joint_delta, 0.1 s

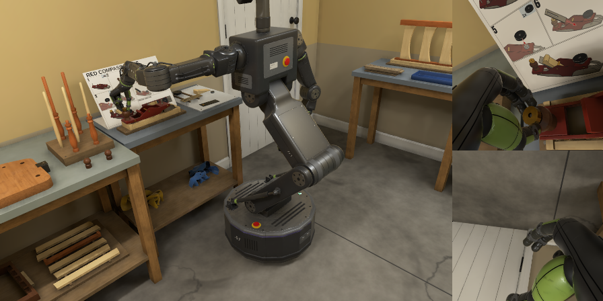R joints -11 26 -70 51 -68 -64 -11, 181 -361 435, 81 -59 4, 15 13 -98, 70, tips 15 5 124, 24 89 125, 6 90 126, -10 40 66, -22 39 60. L joints 108 90 -113 103 65 -57 42, 448 517 876, -2 0 -100, -93 -36 2, 19, tips 15 -31 124, 24 -67 125, 6 -64 125, -10 -41 58, -21 -41 52. Torso joints 341. Base. Camera -1033 1173 1443, 67 -57 -48, -68 -73 -7

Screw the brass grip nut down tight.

R500500500499500501501499t500500500i500500500m500500500r500500500l500500500 L489511517442678566183485t500488497i499506499m500508497r499500498l500500500 B500500500
